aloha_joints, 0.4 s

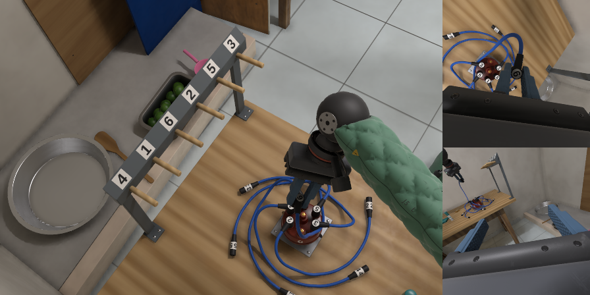R joints 6 32 -16 132 -99 45 -29, 593 -71 188, 39 92 -7, 92 -39 -10, 110. L joints 83 108 -80 125 63 -98 -41, 442 767 275, 4 52 -85, 82 47 32, 19. Torso joints 669. Camera 281 1062 1198, 34 -29 -89, -78 -62 -10
[1.451, 1.879, -1.397, 2.177, 1.095, -1.712, -0.716, 0.17, 0.105, 0.562, -0.280, 2.310, -1.719, 0.786, -0.508, 1.00, 0.669]

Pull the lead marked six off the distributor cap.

[1.512, 1.938, -1.335, 2.243, 1.003, -1.597, -0.959, 0.00, 0.098, 0.561, -0.281, 2.304, -1.714, 0.782, -0.523, 1.00, 0.674]
